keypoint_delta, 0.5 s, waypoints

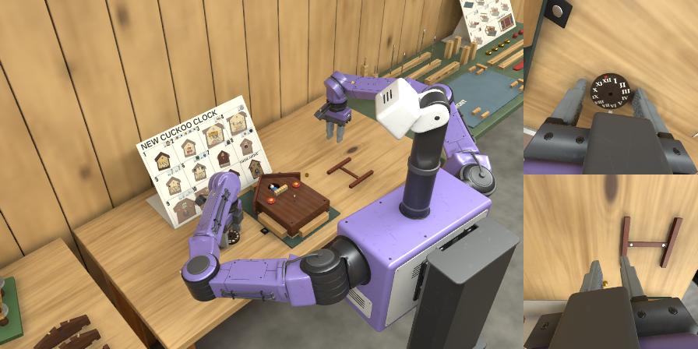R 210 1064 1464, 0 100 -1, 80 0 -60, 29. L -155 1167 1100, 0 100 0, -45 -1 -89, 71. Base. Camera 2031, -3 64 77, 100 5 0

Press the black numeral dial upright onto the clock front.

R500500500 L504479502516501524484500476 B500500500
